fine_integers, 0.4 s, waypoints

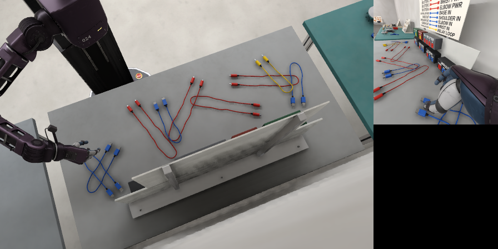R 432 -280 1017, -18 53 -83, 95 32 0, 28, tips 13 11 104, 12 67 105, 5 36 62, -8 34 56, -18 33 50. Base. Camera 866 -161 2058, -24 19 -95, 67 74 -2
43193,-27957,101666,-15247,-21311,-4592,2766,1283,1142,10441,1239,6722,10507,529,3613,6238,-831,3394,5556,-1787,3296,4993,0,0,0

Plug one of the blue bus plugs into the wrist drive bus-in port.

46095,-25673,89690,-14256,-20940,-4991,2768,1288,1127,10441,1234,6739,10507,531,3614,6248,-858,3397,5612,-1723,3300,5002,4,-11,1
